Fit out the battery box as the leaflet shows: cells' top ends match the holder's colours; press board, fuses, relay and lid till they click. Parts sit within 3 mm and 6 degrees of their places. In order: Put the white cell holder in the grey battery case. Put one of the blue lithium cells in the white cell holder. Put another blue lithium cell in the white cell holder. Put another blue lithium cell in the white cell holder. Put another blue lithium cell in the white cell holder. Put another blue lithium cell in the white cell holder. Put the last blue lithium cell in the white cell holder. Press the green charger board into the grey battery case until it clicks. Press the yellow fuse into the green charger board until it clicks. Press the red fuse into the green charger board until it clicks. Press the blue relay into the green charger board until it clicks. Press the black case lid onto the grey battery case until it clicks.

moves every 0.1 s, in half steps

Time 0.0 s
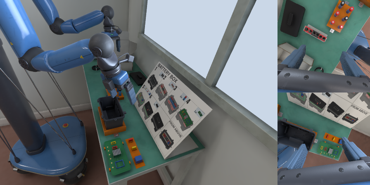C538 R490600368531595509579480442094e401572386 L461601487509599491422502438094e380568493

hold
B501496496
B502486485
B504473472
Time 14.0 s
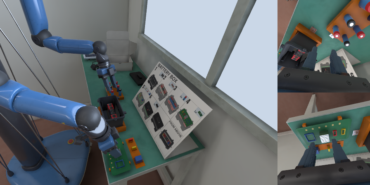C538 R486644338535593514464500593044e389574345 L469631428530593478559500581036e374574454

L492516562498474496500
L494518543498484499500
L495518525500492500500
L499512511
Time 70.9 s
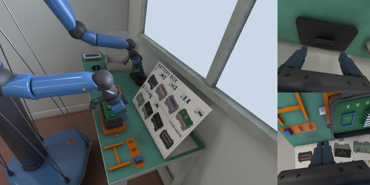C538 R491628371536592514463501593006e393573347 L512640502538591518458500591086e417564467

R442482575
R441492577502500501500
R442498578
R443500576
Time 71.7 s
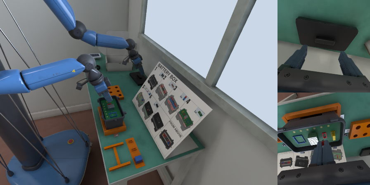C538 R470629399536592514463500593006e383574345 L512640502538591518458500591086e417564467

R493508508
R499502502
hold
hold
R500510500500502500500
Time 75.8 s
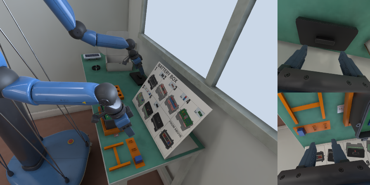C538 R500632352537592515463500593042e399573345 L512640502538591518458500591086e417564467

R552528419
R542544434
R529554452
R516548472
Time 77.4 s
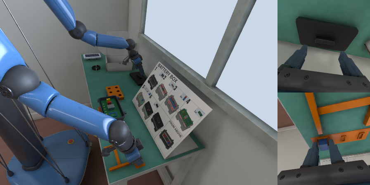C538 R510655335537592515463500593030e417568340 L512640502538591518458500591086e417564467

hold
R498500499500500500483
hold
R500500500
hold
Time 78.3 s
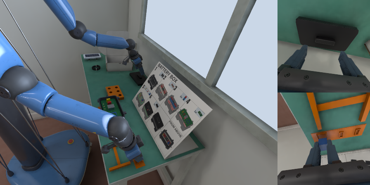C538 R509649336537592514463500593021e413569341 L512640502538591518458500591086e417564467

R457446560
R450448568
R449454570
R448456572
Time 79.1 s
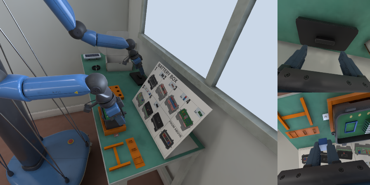C538 R487628367537592514463501593021e387574346 L512640502538591518458500591086e417564467

R449476570
R457496560
R468512544
R483524522
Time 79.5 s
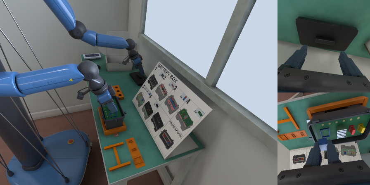C538 R478626380537592514463500593021e381574344 L512640502538591518458500591086e417564467

R495522509
hold
hold
hold
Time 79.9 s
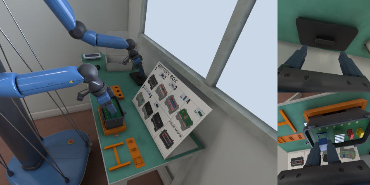C538 R477629381537592515463500593021e381574344 L512640502538591518458500591086e417564467

R501512498
R501522498
R500522500
R500516500
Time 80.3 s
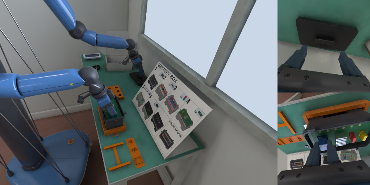C538 R477633381537592515463500593021e381574344 L512640502538591518458500591086e417564467

R500512500
R498512499
R498532499
R498548499500500500500
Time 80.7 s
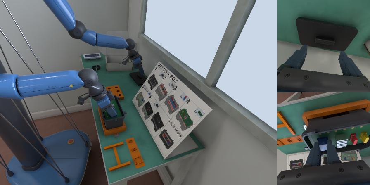C538 R477634381538591515463500593021e381573344 L511639502538591518458500591086e417563467

R498526499
R498498499
R498492499
hold
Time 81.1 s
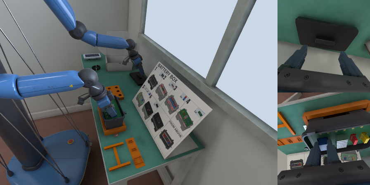C538 R477634381537592515463500593021e380574344 L512640502537591518458500591086e417564467

hold
hold
hold
L498532499
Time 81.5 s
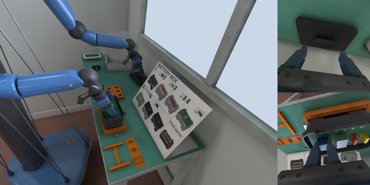C538 R477634381538591514463501593021e380574344 L512639502538591518458500591086e417564467

L498562499500498500482
R500500500 L497554501
R500502500 L498530499
R498502499 L497512498
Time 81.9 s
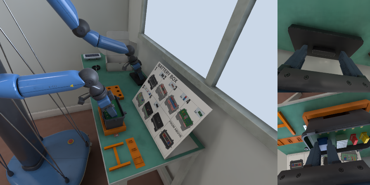C538 R477634381537592515463500593021e381574344 L512651502538591518457500590086e422561468

L498502499
hold
R500500500499500502510 L500500500500500500483
hold
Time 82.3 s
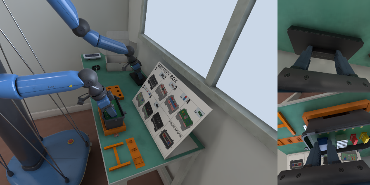C538 R477634381538591515463500593021e380574344 L511651502538591518457500590060e422561468

L500500500
hold
hold
L500500500500500500490
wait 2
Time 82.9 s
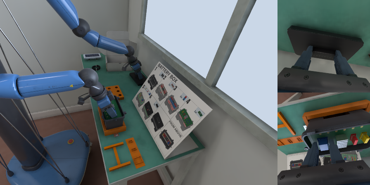C538 R477634381537592514463500593031e381574344 L511651502538591518457500590059e422561468

R498480499 L500492500
R501460494 L499478497
R514456462 L497446489
R527462428500500500540 L490418476
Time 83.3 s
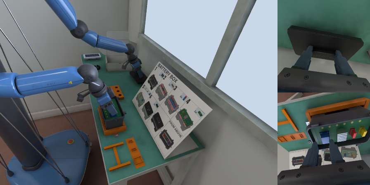C538 R479628377537592514463500593031e380574344 L511645501538591518457500590059e418563467

R533470409500500500540 L477418450500502500500
R537476402500500500540 L467434428
R538480400500500500540 L458454416500502500500
R537484402500500500540 L450472410
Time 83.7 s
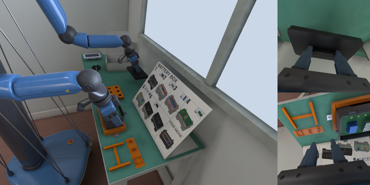C538 R486622356537592515463500593045e385574346 L504630487538591518458500591059e404570459

R535486410498500499540 L446484409500502500500
R531488421498500499535 L443488410
R523492444 L442490407500502500500
R512498466 L442490407
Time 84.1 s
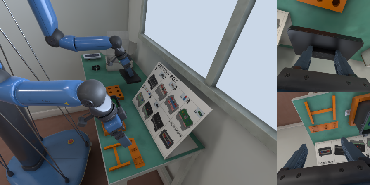C538 R493620339537591515462500593094e393573344 L492627467539591518459500591059e389573454

R505500482 L445490407499502502500
L447488406
L453488404500502500500
L459488401
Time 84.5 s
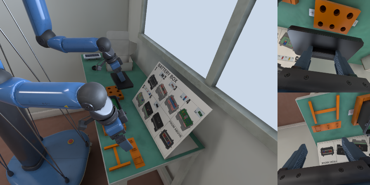C538 R494620337538591515463500593094e394573344 L480624446538591518460499592059e379574453

L469486397497502501500
L477486395497502501500
L489484393500502500500
L499484392
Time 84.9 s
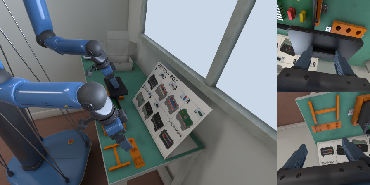C538 R494620337538591515463500593094e394573344 L474620423539591517461500592059e381574451

L501484393499502502500
L498484393
L493490402498502499500
L486498414
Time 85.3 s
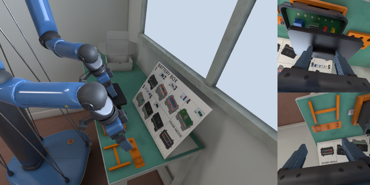C538 R494620337537592515463500593094e394573344 L474618400539591516462500592059e390572442

L486506439499502502500
L489512466
L496510486
hold
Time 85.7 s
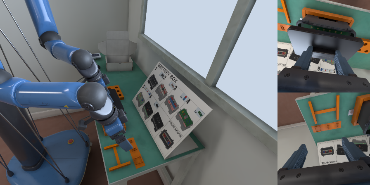C538 R494620337538591515463500593094e394573344 L471620391538591516463500593059e393571438

hold
L499498502
L499500502
L503514502
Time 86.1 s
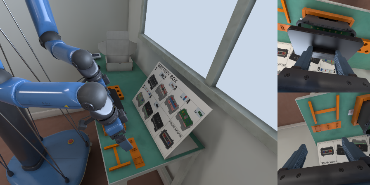C538 R494620337538591515463500593094e394573344 L471620391538591516463500593059e393571438

L509530505
L507530504
L502524501
L500518500
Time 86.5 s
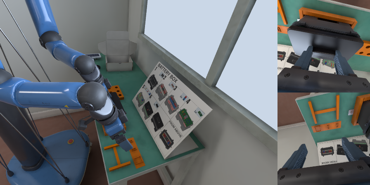C538 R494620337538591515463500593094e394573344 L473626391538591516463500593059e393571438

L500516500
L498530499
L499548502500500500500
L500526500
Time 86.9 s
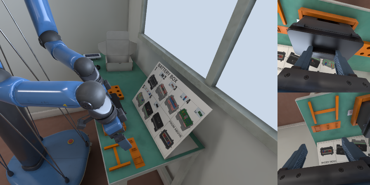C538 R493619337538591515463500593094e394573344 L473627391541590516463500593059e393571438

L499500502
L500492500
L500492500
hold
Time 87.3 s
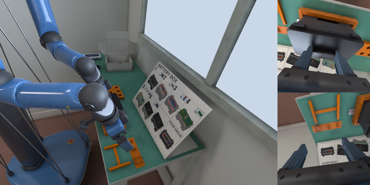C538 R495620336537592515463500593094e394573344 L473627391538591516463500593059e393571438

hold
hold
L499498497
L499504497499502502513
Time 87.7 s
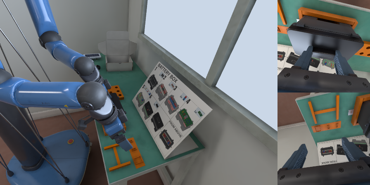C538 R494620337538591515463500593094e394573344 L473627392539591516462500593059e393571438

hold
hold
hold
hold
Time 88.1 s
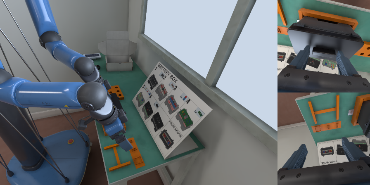C538 R494620337538591515463500593094e394573344 L473627391539591515463500593072e393571438

hold
L502498501
L502480501
L496458502
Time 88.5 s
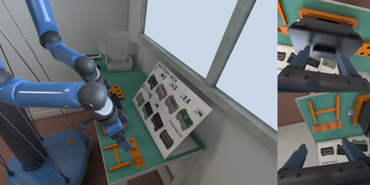C538 R494620337538591515463500593094e394573344 L473625391539591515463500593072e393571438

L478438515
L459426527502500501522
L454430533
L456442533
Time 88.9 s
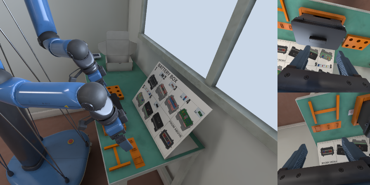C538 R494620337538591515463500593094e394573344 L466610396539591515463500593072e388573443

L466462524
L479478513500498500500
L492490507
hold
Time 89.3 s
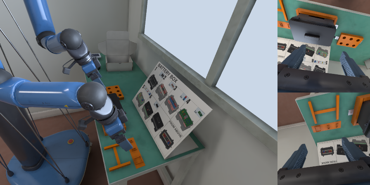C538 R494620337538591515463500593094e394573344 L461604400539591515463500593094e384573446

hold
hold
hold
hold
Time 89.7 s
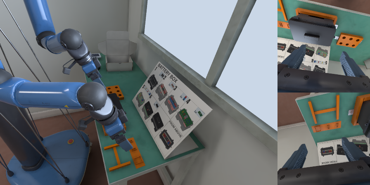C538 R494620337538591515463500593094e394573344 L461604400539591516463500593094e385573446

hold
hold
hold
hold
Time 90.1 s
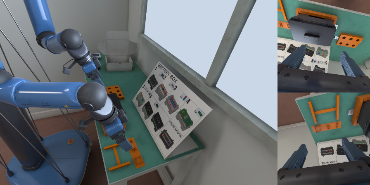C538 R494620337538591515463500593094e394573344 L461605400539591516463500593094e385573446

done
